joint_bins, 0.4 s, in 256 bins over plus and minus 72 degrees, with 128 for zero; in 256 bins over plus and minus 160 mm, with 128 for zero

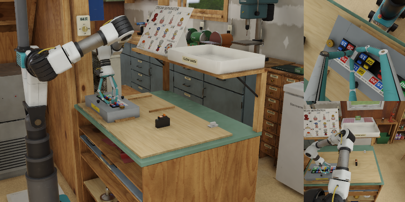R joints 118 10 -119 100 -71 81 168, 419 -11 957, 0 -31 -95, -2 95 -31, 19, tips 0 -10 196, 18 2 197, -20 2 197. Torso joints 347. Base. Camera -300 -1802 1558, 46 84 -30, 88 -48 -1

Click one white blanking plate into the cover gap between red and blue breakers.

127 127 127 127 127 127 128 8 128 128 128 128 128 128 128 128 128 128 128 128 128
